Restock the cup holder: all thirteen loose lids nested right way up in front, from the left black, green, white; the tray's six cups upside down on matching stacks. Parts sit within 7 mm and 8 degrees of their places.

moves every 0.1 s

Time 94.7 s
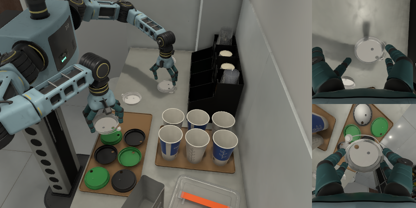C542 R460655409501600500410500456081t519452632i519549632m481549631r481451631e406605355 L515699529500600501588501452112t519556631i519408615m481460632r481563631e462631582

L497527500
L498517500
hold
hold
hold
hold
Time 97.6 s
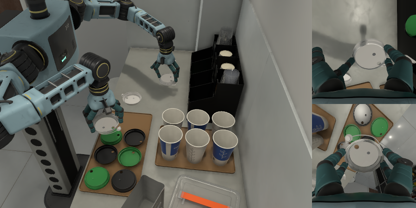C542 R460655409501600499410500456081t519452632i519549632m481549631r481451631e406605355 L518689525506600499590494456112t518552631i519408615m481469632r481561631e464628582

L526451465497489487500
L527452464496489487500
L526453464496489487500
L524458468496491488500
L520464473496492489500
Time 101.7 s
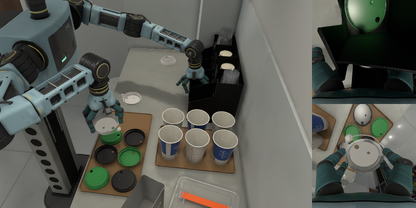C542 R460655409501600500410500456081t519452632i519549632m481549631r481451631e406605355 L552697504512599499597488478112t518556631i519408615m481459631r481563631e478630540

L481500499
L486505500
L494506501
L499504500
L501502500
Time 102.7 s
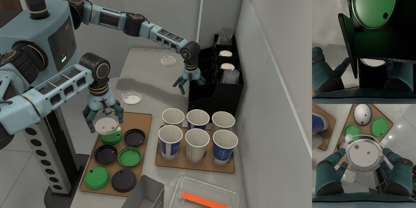C542 R460655409501600500410500456081t519452632i519549632m481549631r481451631e406605355 L549698503513599498597487477112t518556631i519408615m481459631r481563631e477632544

Lt501498500
hold
Lt500501501r500499500
Lr500498500
Lt499502500r500498499
hold
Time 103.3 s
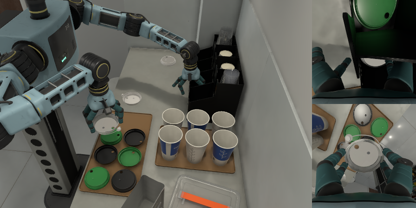C542 R460655409501600500410500456081t519452632i519549632m481549631r481451631e406605355 L548698503513599498597487477112t519556631i519408615m481459631r481563631e477632545

L499493501t499502500r500498500
L498480502499500498500
L498464504499500493500t500500499r500500501
L498451507498500486500t500499500
L498452507498500485500t501499500r500501500
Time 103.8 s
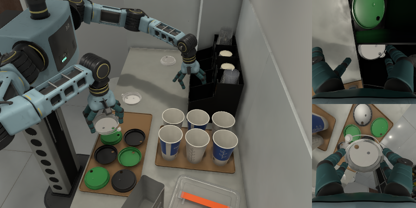C542 R460655409501600500410500456081t519452632i519549632m481549631r481451631e406605355 L548687504522598497595478478112t518557631i519408615m481459631r481563631e477629552

L498467505
hold
hold
L499498500
hold
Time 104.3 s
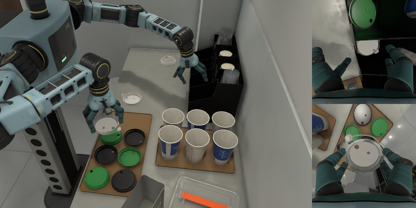C542 R460655409500600500410500456081t519452632i519549632m481549631r481451631e406605355 L548681504528596496593472478112t519556631i519408615m481459631r481563631e476627558

hold
hold
L498480499500500499500
L498463496
L497456489
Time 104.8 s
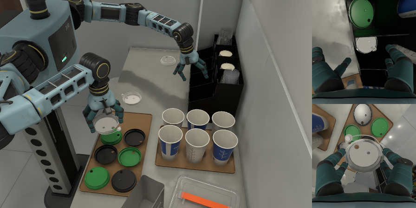C542 R460655409501600500410500456081t519452632i519549632m481549631r481451631e406605355 L548674504529596496593471478112t519556631i519408615m481459631r481563631e476625559

L496463484
L496476486
hold
hold
L499498500
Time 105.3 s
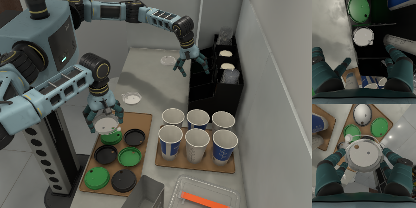C542 R460655409501600500410500456081t519452632i519549632m481549631r481451631e406605355 L547666499529596496593471478112t519556631i519408615m481459631r481563631e478621556

hold
hold
hold
R507499515510494498500 L481495503499500499500
R516498531520488496500 L463492505497500499500
R525497548530481492500 L451489507489501501500
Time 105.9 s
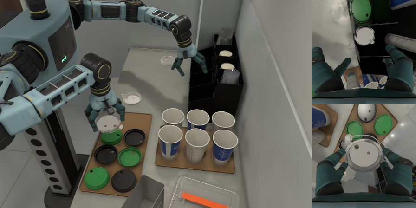C542 R462655412502600508413505452081t519452632i519549632m481549631r481451631e406605355 L543665499529595495593470478112t519556631i519408615m481459631r481563631e477621560

R531496559537477489500 L448488507478502503500
R535496565541476485500 L451489505467503507500
R537496567543476481500 L455489504458503510500
R537497567543478478500 L459489502454504512500
R537497566543480475500e527517508 L460489502451504513500
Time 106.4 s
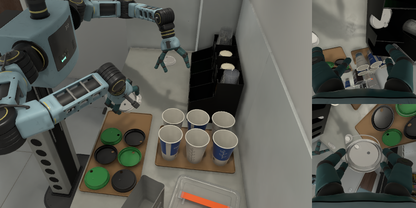C542 R476654439507581559437549440081t519452632i519549632m481549631r481451631e414608357 L524661500521587455595471488112t519556631i519408615m481459631r481563631e463627582

R538497566543484473500 L461489501451505515500
R538498566543487471500 L462490501451506516500
R538500566542490469500 L463490500451507517500
R538500565541493468500 L464491500452508517500
R534500559537496471500 L466491497452509518500
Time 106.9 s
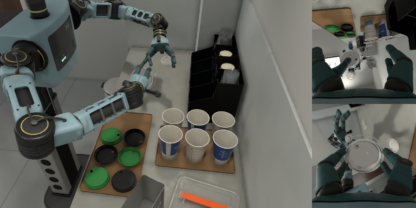C542 R491652467511532594476593472081t519452632i519549632m481549631r481451632e429624364 L507657498499543410599487493112t519556631i519408615m481459631r481563631e446634594

R528500549532499476500 L469492493454509518500
R518500532522501484500 L474494482465507513500
R509500517513502491500 L480495472479504508500
L485497467
L490498469
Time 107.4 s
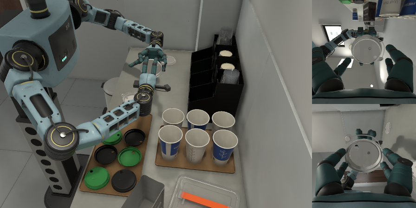C542 R499652480513501599498600499081t519452632i519549632m481549631r481451632e434642375 L498654491487501401599500487112t519556631i519408615m481459631r481563631e443646590

L494499479
hold
hold
Lt499499500
hold
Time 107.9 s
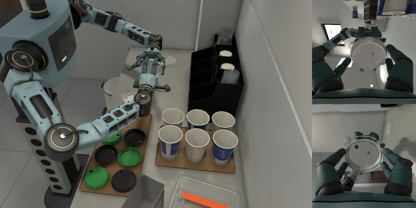C542 R499652480514500599498600500081t519452632i519549632m481549631r481451632e434643375 L496654486487500401599500487112t519557631i519408615m481459631r481563631e444648588

Lt499498501
Lt500498501
Rt499505500i501491500m501488501r501510501 Lt500497501
hold
Lt501497500
Lm500501499
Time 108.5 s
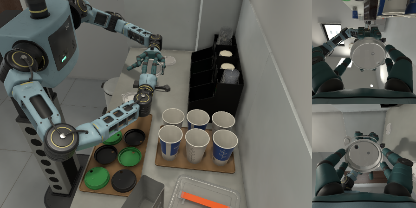C542 R499652480514500599498600500081t518451631i519549631m481549632r481450632e434643375 L496654486487500401599500487112t518555631i519408615m481459631r481563631e444648588

L498499499t501498500m500502499
L498499498t500499500m500503499
Lt500501500
Lt499501500m500503500
Lm500502501
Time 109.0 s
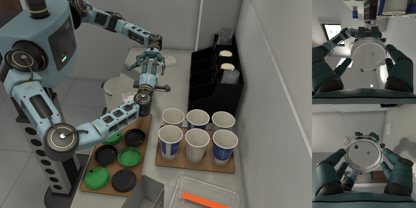C542 R499652480514500599498600500081t518451631i519548631m481549632r481450632e434643375 L496654486487500401599500487112t519556631i519408615m481461630r481563631e444648588

Lt498500500m500501502
hold
Lt499499501m500500502
Rt500506500m500490500r501511500 Lt500493501m500515500r500497500
Lt501490500
Lt502487500
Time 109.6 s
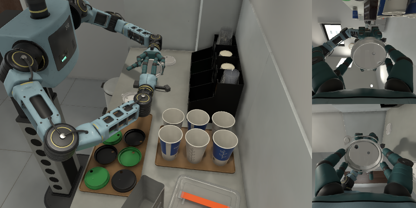C542 R499652480514500599498600500081t518451631i519549631m481549632r481451631e434643375 L496654486487500401599500487112t518554631i519408615m481462633r481561631e444648588

Lt502488500
Lt501488500r500498501
Lt500489501r500497501
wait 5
L499499500
hold
hold
hold
L499500500
hold
hold
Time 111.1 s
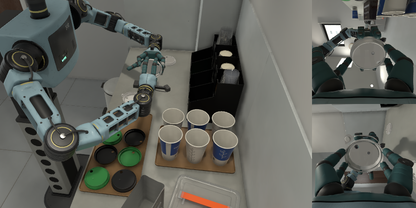C542 R499652480514500599497600500081t519452631i519549631m481549631r481451631e434643375 L497653486487500401599500487112t520551630i519408615m481461633r481560631e444648588

L499499500t500506500m500507498r500501500
R499499500500500499500 Lt500510499m500513498
Lt500512499
Lt500506499
Lt500498500m500511499r500498501
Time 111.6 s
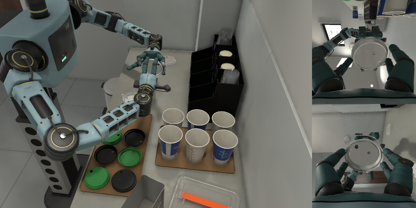C542 R499651480514500599498600500081t519452631i519549631m481549631r481451631e434643375 L496653486487500401599500487112t520563630i519408615m481464632r481562631e444648588

Lt500494501m500511499r500496501
Lt500494500m500512498r500494501
hold
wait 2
Lt500506500m500496500r500502500
Lt500510499m500494500r500503500
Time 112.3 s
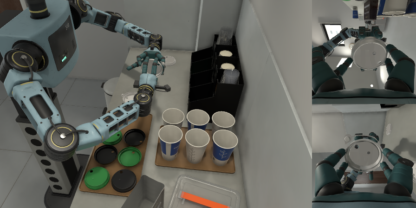C542 R499651480514500599498600500081t519452631i519549631m481549631r481451631e434643375 L496653486487500401599500487112t520557630i519408615m481463632r481561631e444648588

Lt500507499m500492500
R498500499 Lt500500499
Lt500496501m500500499
Lt499494502m500503500r500499501
Lt499495502m500504500
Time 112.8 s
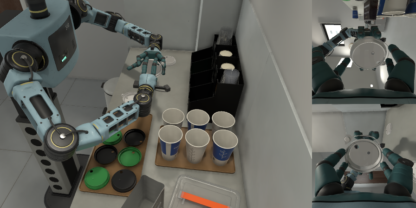C542 R499652480514500599498600500081t519452631i519549631m481549631r481451631e434643375 L497653486487500401599500487112t520561629i519408615m481457632r481564631e444648588

Lt499496501m500502500r500499500
hold
hold
hold
hold
L498500501500501499500
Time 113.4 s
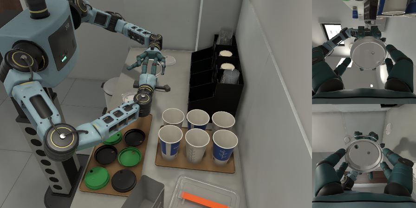C542 R499652480514500599498600500081t519452631i519549631m481549631r481451631e434643375 L497653486487500401599500487112t519556631i519408615m481459632r481563631e444648588

L497501503
hold
hold
hold
hold
L498501501
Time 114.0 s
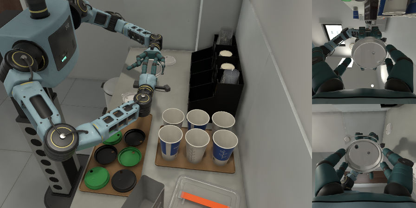C542 R499652480514500599498600500081t519452631i519549631m481549631r481451631e434643375 L496654487486500401599500486112t519556631i519408615m481460632r481563631e444648588

L497502502
hold
L498501501500501500500
hold
hold
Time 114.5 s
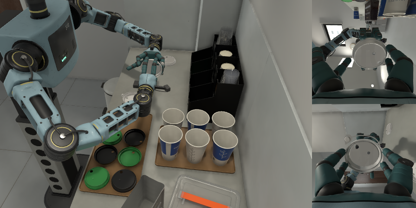C542 R499652480514500599498600500081t519452631i519549631m481549631r481451631e434643375 L496654487485500401599500485112t519556631i519408615m481460632r481563631e443648588

hold
Lt500497500m500508499r500497500
Lm500514499
hold
Lm500507500r500496501
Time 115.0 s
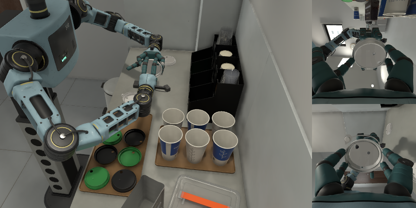C542 R499652480514500599498600500081t519452631i519549631m481549631r481451631e434643375 L496654487485500401599500485112t519554631i519408615m481469631r481562630e443648588

Lm500507500r500495502
Lm500510499r500493502
Lm500514499r500492503
Lm500515498r500491503
Lt499498501m500516497r500489503
Lm500517496r500488503
L499499499
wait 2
Rt500503501i500495501m500495501r500505501
Rt500501500i500501500m500501500r500501500
Rt500498500i500502500m500502500r500498500
Rt500496500i500504500m500504500r500496500 Lt501499499m500503498r500497500
Rt500492500i500507500m500507500r500493500 Lm500505497r500496500
Ri500505500m500505500r500495500 Lt501498499
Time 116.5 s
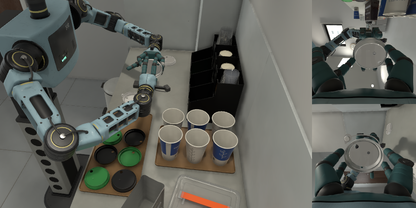C542 R499652480514500599498600500088t519448631i519552631m481552631r481448631e434643375 L496654487485500401599500485112t519554631i519408615m481471632r481562631e443648588

Rt500497500 Lm500508497r500493501
Lt499497501m500510498r500491502
Lt498498502m500513498r500490502
hold
hold
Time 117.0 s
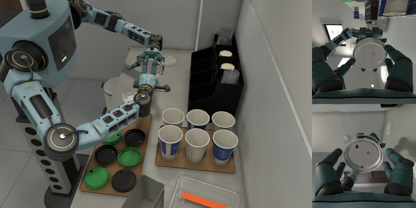C542 R499652480514500599498600500096t519443631i519556631m481556631r481444631e434643375 L496654487485500401599500485112t518553631i519408615m481471631r481562630e443648588

Lt501500500m500503501r500498502
Lt501500499m500505501r500497503
Lt501500498m500507500r500495503
Lm500509499r500492503
Lm500511498r500490502
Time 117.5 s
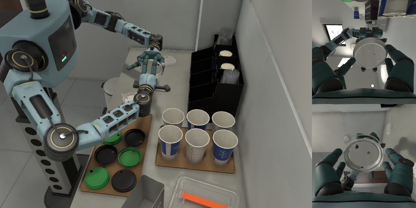C542 R499652480514500599498600500096t519443631i519556631m481556631r481444631e434643375 L496654487485500401599500485112t519554630i519408615m481471632r481563631e443648588

Lt499499501m500512497
hold
hold
hold
hold
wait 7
